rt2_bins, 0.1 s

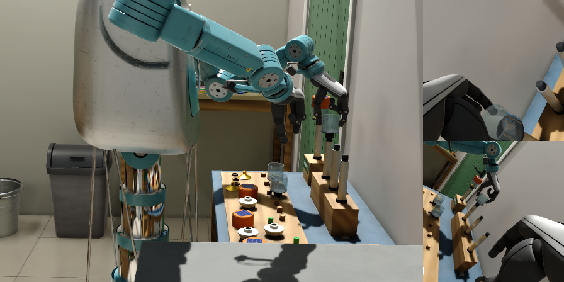R 346 -288 1063, 16 21 -97, 59 77 26, 21, tips 15 22 124, 15 72 126, 6 43 74. L 520 100 1004, 1 -1 -100, -92 38 -1, 29, tips 15 -15 124, 15 -75 125, 6 -45 62. Base. Camera 134 -1652 1404, 3 97 -26, 100 -2 3

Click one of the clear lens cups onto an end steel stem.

0 128 128 128 128 128 128 201 128 128 128 128 128 128 128 128 128 128 128 126 128 128 128 218 128 122 126 128 134 126 128 128 128 128 128 128
